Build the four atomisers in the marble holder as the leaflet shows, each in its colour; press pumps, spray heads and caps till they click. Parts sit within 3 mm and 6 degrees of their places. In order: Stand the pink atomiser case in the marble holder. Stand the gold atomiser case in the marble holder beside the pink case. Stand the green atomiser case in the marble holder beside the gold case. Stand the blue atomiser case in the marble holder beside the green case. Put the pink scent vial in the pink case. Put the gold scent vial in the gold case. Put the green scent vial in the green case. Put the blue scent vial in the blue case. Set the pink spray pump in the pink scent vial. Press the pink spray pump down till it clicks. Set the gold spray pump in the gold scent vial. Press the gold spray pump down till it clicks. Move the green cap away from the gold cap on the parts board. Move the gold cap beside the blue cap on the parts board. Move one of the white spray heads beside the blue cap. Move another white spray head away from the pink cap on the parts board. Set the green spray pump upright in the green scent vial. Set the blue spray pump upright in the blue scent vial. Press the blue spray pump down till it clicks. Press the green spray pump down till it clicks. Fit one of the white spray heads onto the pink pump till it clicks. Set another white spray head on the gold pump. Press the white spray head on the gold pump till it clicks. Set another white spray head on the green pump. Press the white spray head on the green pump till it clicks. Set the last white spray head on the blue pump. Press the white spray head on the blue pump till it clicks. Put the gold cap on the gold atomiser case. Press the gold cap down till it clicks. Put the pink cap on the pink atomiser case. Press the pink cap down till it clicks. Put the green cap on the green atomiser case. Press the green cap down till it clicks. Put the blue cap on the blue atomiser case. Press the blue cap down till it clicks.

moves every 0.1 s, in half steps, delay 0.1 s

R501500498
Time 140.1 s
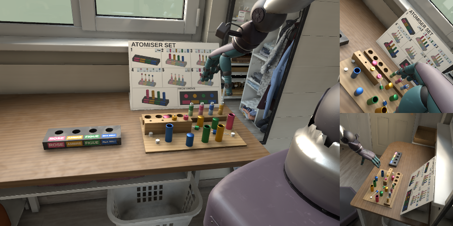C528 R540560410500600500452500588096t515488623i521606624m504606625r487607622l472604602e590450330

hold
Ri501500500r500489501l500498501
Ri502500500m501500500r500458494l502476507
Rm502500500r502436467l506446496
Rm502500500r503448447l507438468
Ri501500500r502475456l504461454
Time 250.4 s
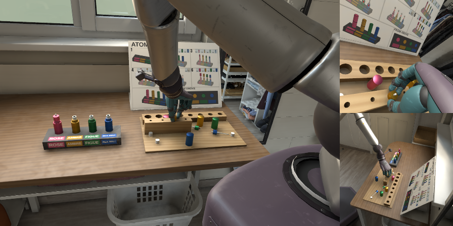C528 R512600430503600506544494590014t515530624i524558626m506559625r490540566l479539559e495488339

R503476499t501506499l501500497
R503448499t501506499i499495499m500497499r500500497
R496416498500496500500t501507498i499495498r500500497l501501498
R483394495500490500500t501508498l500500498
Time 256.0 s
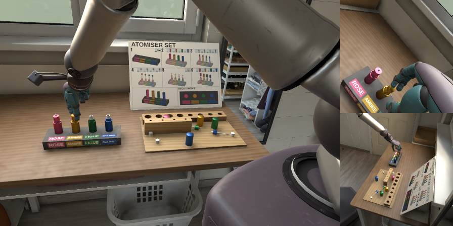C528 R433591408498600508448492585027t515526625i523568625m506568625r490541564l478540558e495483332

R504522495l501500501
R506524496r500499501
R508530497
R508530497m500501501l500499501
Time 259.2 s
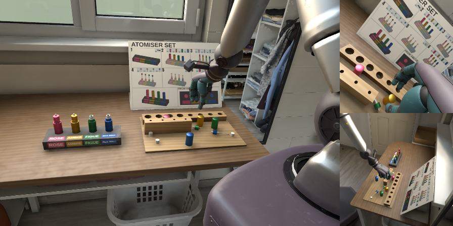C528 R537589436499600504473496596037t515521625i523573625m506573626r490540566l478539560e550463361

R606538527500506500500
R576542520
R544538510500502500500
R518526504500502500500
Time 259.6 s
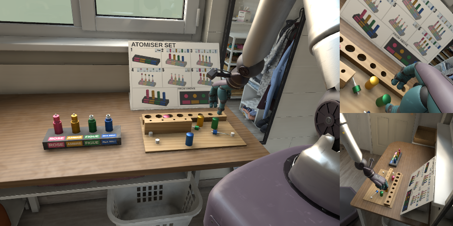C528 R552596440499600504476496597037t515521625i523573625m506573626r490540566l478539560e558469369

hold
hold
hold
hold
hold
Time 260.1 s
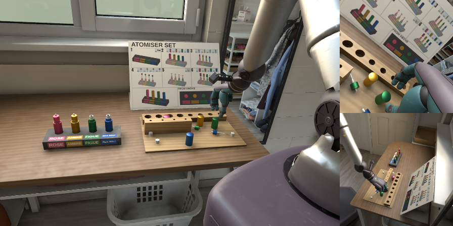C528 R553598440499600504476496597037t515521625i523573625m506573626r490540566l478539560e558470370

hold
R499500497
hold
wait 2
R500512500e485512509
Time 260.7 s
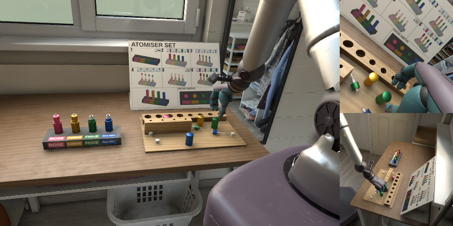C528 R553598440499600504476496597037t515521625i523573625m506573626r490540566l478539560e557470370

R499526502
R499540502
R500544500
R501538498
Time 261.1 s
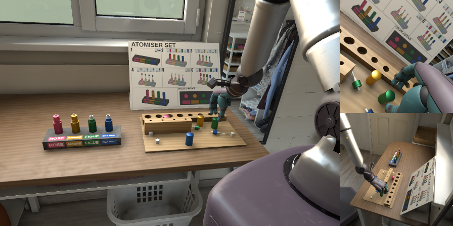C528 R553604440499600504476496597037t515521625i523573625m506573626r490540566l478539560e554475374

R501528498
R501514498
hold
hold
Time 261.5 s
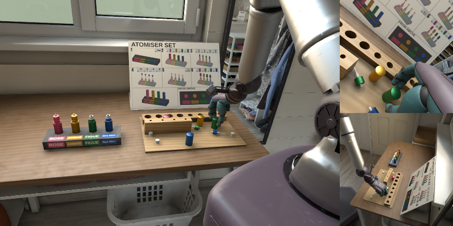C528 R553608440499600504476496597037t515521625i523573625m506573626r490540566l478539560e552478376

R501500498
hold
Rt500506500i500494500m500493500
Rt500512500i500488500m500488500
Rt500512500i500488500
Rt500505499i500498500m500498499
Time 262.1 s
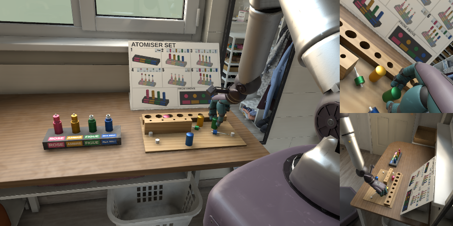C528 R553608440499600504476496597020t515529625i524564626m506563626r490540566l478539560e552478376

Rt501508498i500498499m500497498r500500498l501501498
Rt501513496i499496498m500494497r500500497
R501496498i499494498l501501497
R503482499500498500500i499493498m499493497r500500497
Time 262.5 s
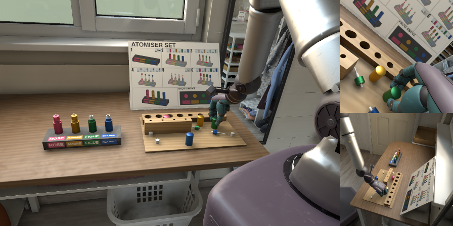C528 R553608440499600504476496597018t515531624i524564625m507563625r490540563l479540557e552478376

R504466500500492500500m499493498r500500497l500500498
R515460505500480500500t501512497l500500498
R529466508500470500500r500500497l500500498
R542478514502462501500e608498497
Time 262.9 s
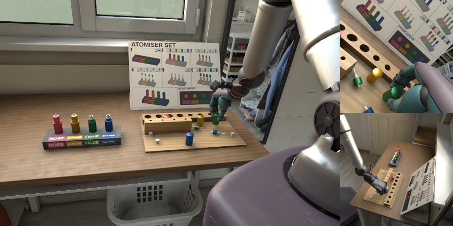C528 R555602441499600504467496594018t515531624i524564625m506562625r490540560l479540555e562474373

R546488515502458501500r500501497l500501498e590510504
R545504513499458502500e564524513
R540516509498460499500
R527528503498470499500r500501498l500501498
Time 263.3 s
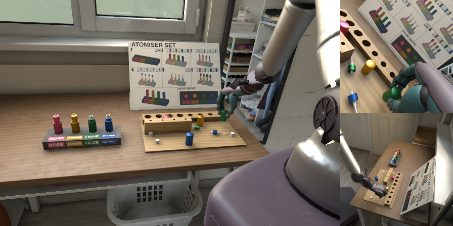C528 R563602444498600504444496583017t515531624i524564625m506562625r490541558l478541553e575477375

R515530500500482500500
R505522498
Rr499501499
R499502497
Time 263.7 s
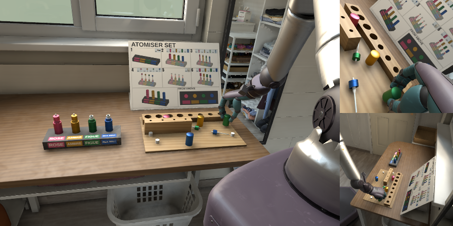C528 R565606444497600503438496578017t515531624i524564625m506562625r490542556l478542551e577481378

hold
hold
R501502498
R501506498
R501506498
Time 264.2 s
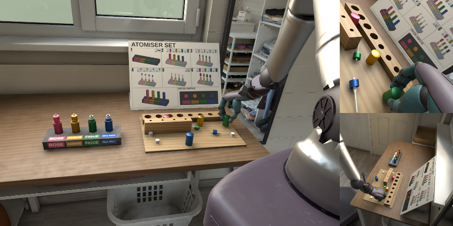C528 R565607444497600503438496578017t515531624i524564625m506562625r490542556l478542551e577481378

R499504497
hold
hold
R501500498
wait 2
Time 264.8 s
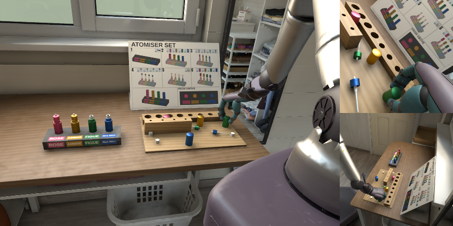C528 R565608444497600503438496578017t515531624i524564625m506562625r490542556l478542551e578482378

Rt501509498i499495499m500496499r500501500
Rt500503499i500498499m500499499
R500496500t500499500i500501500m500501500r500499500
Rt500497500i500503500m500503500r500499500
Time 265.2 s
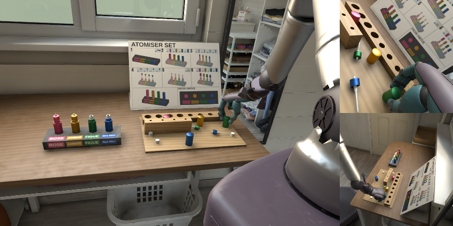C528 R565608444497600503438496578019t515529624i524564625m506563625r490542556l478542551e578482378

Rt500495500i500505500m500505500
R499498497t500491500i500510500m500510500r500500503l501498502
Rt500493500i500506500m500507500r500499503l501497503
Rr500499507l500499504
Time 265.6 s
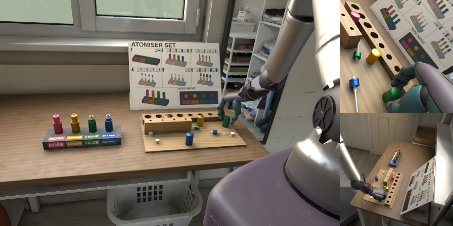C528 R565608444497600503438496578036t515522625i524573625m506572625r490541558l479540553e578482378

Rl500499503
Rr500500503
R501498498r500500502l500500502
Rr500500502l501500502
R501494498
R501478498r500500502l501500502
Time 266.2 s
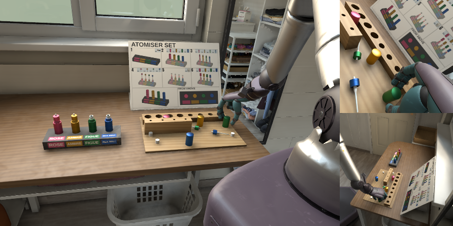C528 R565608444497600503438496578037t515520624i524573625m506573626r490540564l478539557e578482378

R496460498500496500500l500500502
R487436499500484500500
R473426497500468500500
R453434497500452500500
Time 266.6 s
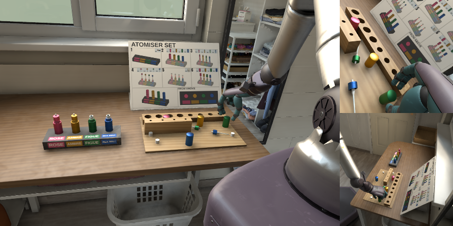C528 R563600444497600503433496574037t515520624i524573625m506573626r490540566l478539559e574476375

R436456496500442500500
R427478497498436499500e477514514
R424492495500434500500e477526523
R424504495499436502500e476536529
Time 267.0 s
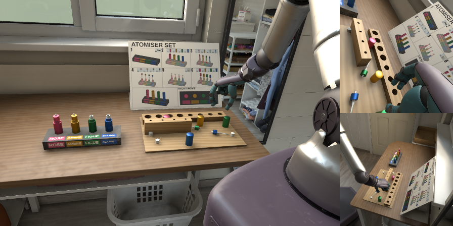C528 R552592444497600502411496546037t515520624i524573625m506573626r490540566l478539559e569477376

R425514496499442502500e473542532
R444526498500458500500
R467530496500474500500
R488522497500488500500
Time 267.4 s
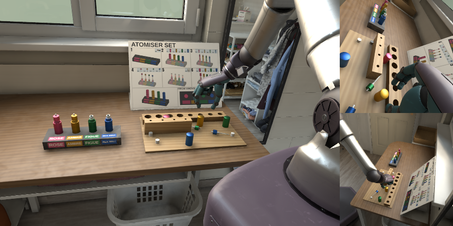C528 R540596443496600501401496515037t515520624i524573625m506573626r490540566l478539559e565484381

hold
hold
hold
R499512497
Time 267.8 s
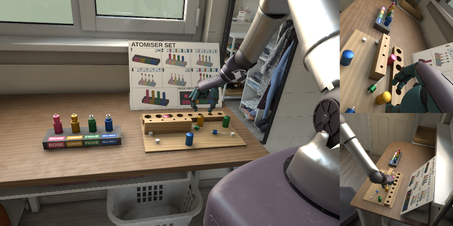C528 R539598443496600500401496511037t515520624i524573625m506573626r490540566l478539559e565485382

R499528497
R499540497
R498544499502498501500
R499538497
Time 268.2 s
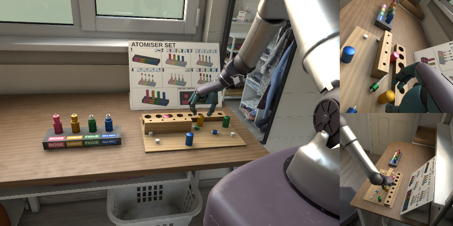C528 R539604443496600500401496511037t515520624i524573625m506573626r490540566l478539559e565489384

R501528498
R501514498
hold
R501500498
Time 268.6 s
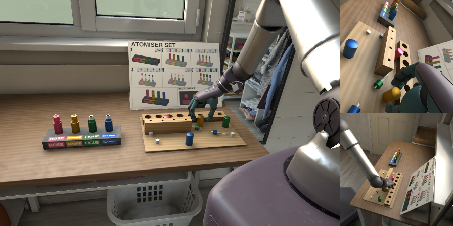C528 R539608443496600501401496510037t515520624i524573625m506573626r490540566l478539559e565492385

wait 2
Rt500512500i500489500m501488500
hold
Rt500509500i500492500m500492500
Rt501505499m500498499
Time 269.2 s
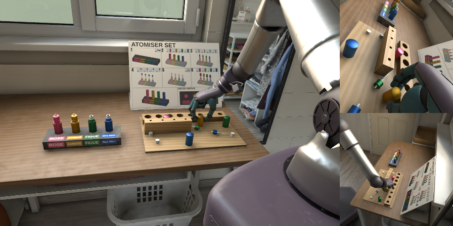C528 R539608443496600501401496511020t515529625i524564625m507563626r490540566l478539559e565492385

Rt501509497i499497499m499497498r500500497l501500498
Rt501513496i499495498m500495497
R501488498t501511496r500500497l501501497
R500468496t501512497i499493498m500493498r500500497l501500497
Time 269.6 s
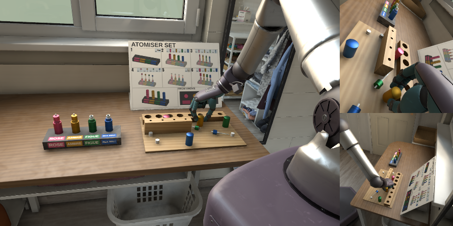C528 R539608443496600501401496511017t515531624i524564625m506563625r490540564l479539557e565492385

R501452478r500500497
R502446446r500500497l500500498e508436462
R503460412r500500497l500500498
R507480389
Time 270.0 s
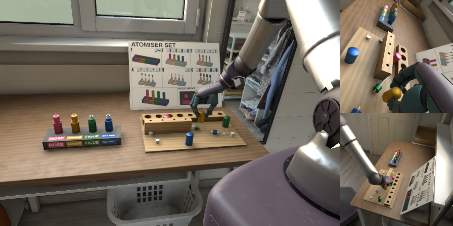C528 R539600438496600501401496511017t515531624i524563625m506563625r490540560l479539554e566481379

R507504383r500501497l500501498
R506522387
R504532410
R504538445e522508505
